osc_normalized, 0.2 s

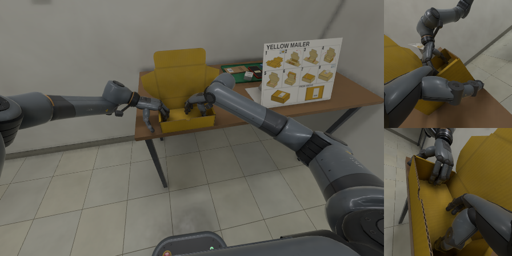R 640 -90 769, 1 1 -100, 67 74 1, 76, tips 19 1 124, 28 93 125, 6 94 124, -17 94 121. L 629 79 765, 0 -25 -97, -3 97 -25, 34, tips 89 -17 100, 25 -64 125, 6 -71 126, -14 -59 121. Base. Head -7 49. Camera 122 -11 1259, 66 -8 -75, -12 -99 0

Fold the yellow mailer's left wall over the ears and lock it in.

[0.100, 0.085, -0.004, 0.000, 0.000, 0.000, -0.59, 0.000, 0.000, 0.000, 0.000, 0.000, 0.000, 0.000, 0.000, 0.000, 0.000, 0.000, 0.000, 0.098, 0.087, -0.004, 0.000, 0.007, 0.003, 0.30, 0.000, 0.000, 0.000, 0.000, 0.000, 0.000, 0.000, 0.000, 0.000, 0.000, 0.000, 0.000, 0.000, 0.000, 0.000, 0.000, 0.000]
